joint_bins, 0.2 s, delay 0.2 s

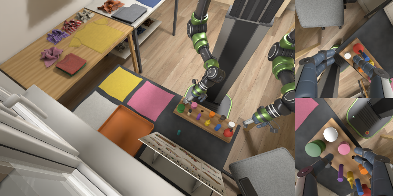R joints -36 -15 105 -39 -82 -98, 365 -97 101, 1 2 -100, -74 67 0, 51, tips 0 -35 145, 12 34 147, -12 34 146. L joints 8 -10 115 35 -86 120, 434 209 187, 0 0 -100, 57 -82 0, 45, tips 0 31 145, 12 -31 146, -12 -31 146. Torso joints 730. Base. Camera 933 -79 1000, -43 -29 -85, -46 88 -7

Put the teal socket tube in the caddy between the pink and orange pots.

128 128 129 128 127 127 105 128 128 128 128 128 128 128 128 128 128 128 128 128 128 128 92 128 128 128 128 128 128 128 128 128 128 128 128 128
